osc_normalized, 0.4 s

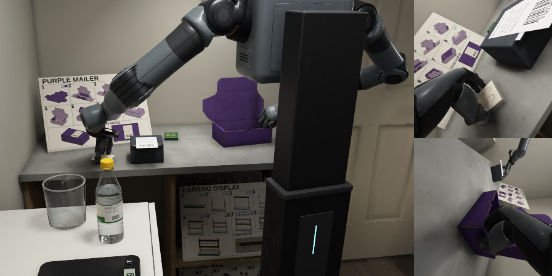R 520 -192 909, 61 1 -79, -1 100 1, 4, tips 17 39 122, 25 58 123, 6 60 122, -14 59 122. L 473 509 869, 15 16 -98, -89 45 -6, 57, tips 16 -10 123, 27 -84 125, 6 -84 125, -16 -81 121. Base. Camera -1048 625 1457, 89 -31 -33, -32 -95 2

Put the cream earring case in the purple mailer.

[0.000, 0.000, 0.000, 0.000, 0.000, 0.000, 1.00, 0.006, 0.001, 0.000, 0.000, 0.000, 0.000, 0.000, -0.006, 0.000, 0.001, 0.036, 0.012, 0.005, 0.003, 0.082, 0.000, 0.000, 0.000, 0.21, 0.004, -0.061, -0.011, -0.006, 0.043, -0.006, 0.000, 0.034, -0.006, 0.002, 0.010, 0.000, 0.000, 0.000, 0.000]
